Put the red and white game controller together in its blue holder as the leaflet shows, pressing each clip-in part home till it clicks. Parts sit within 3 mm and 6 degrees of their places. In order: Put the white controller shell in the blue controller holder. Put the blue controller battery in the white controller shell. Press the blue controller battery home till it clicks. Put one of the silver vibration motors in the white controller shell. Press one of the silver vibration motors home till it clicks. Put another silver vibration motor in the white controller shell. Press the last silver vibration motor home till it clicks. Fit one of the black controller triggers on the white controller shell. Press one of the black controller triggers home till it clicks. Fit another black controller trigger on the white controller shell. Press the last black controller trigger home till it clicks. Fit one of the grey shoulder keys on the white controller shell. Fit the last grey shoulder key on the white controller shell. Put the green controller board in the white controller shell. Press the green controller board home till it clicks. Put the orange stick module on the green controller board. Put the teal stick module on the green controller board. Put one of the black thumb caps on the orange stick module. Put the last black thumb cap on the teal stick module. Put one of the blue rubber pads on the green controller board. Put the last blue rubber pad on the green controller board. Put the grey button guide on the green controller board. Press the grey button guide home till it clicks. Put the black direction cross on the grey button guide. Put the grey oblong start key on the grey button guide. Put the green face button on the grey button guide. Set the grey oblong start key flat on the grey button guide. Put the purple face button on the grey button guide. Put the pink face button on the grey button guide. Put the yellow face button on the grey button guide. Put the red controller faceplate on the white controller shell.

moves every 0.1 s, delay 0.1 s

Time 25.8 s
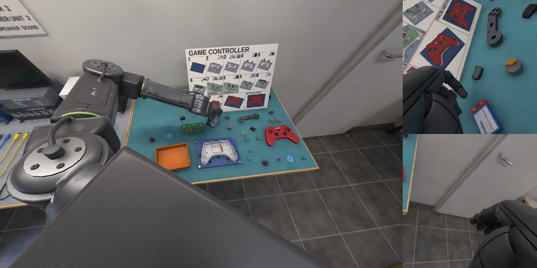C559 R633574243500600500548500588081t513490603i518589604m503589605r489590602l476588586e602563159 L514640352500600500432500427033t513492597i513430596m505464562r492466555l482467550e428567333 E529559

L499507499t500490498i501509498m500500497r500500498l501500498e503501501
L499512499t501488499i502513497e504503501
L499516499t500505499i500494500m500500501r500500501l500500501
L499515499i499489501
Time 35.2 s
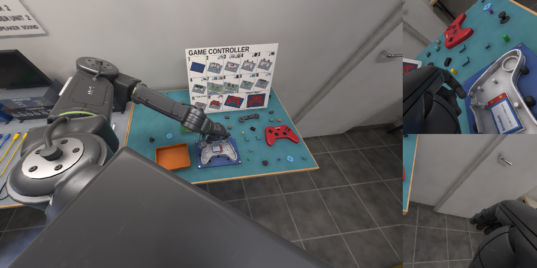C559 R633574243500600500548500588081t513490603i518589604m503589605r489590602l476588586e602563159 L512635324500600500408500462032t513491592i513430592m505464562r492467555l482468550e420565330 E529559

L453499541501465500500
L453499541501464500500
L453499541501464501500
L453500541500464501500
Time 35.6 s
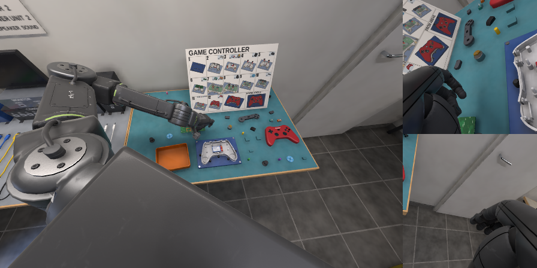C559 R633574243500600500548500588081t513490603i518589604m503589605r489590602l476588586e602563159 L497635337501600500430500429032t513491591i513430592m505464562r492467555l482468550e409564323 E529559

L453500542500464501500
L454499544500465500500
L456499547501467500500e490493493
L460499554501470500500e497492499
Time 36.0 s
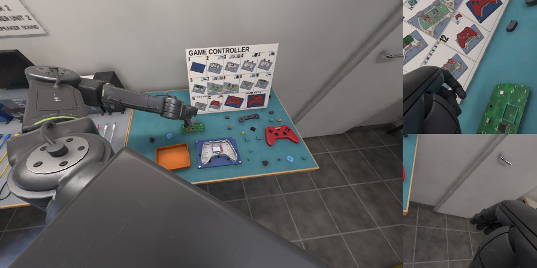C559 R633574243500600500548500588081t513490603i518589604m503589605r489590602l476588586e602563159 L482635351501600499463500407032t513491591i513430592m505464562r492467555l482468550e403562319 E529559

L466499561501475501500e505495505
L475499564500482501500
L483499563500488501500
L490501555501493500500
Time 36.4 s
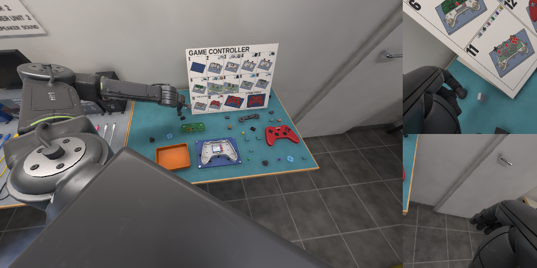C559 R634574243500600500548500588081t513490603i518589604m503589605r489590602l476588586e602563159 L472635371500600499489499401032t513491591i513430592m505464562r492467555l482468550e405561321 E529559

L493504545501496500500
L496507530501498500500
L498508518
L499506508501499500500
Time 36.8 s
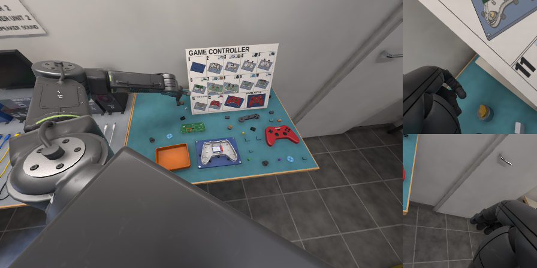C559 R633574243500600500548500588081t513490603i518589604m503589605r489590602l476588586e602563159 L469637385500600499495499400032t513491591i513430592m505464562r492467555l482468550e410562324 E529559

L500503503
hold
hold
hold
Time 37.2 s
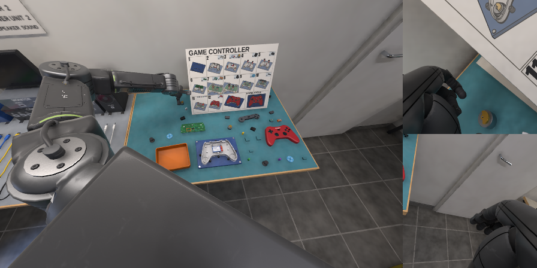C559 R633574243500600500548500588081t513490603i518589604m503589605r489590602l476588586e602563159 L469638387500600500495500400032t513491591i513430592m505464562r492467555l482468550e410563324 E529559

hold
hold
L500499499
hold
hold
Lt500495499i500505499
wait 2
Lt501495500i501505500
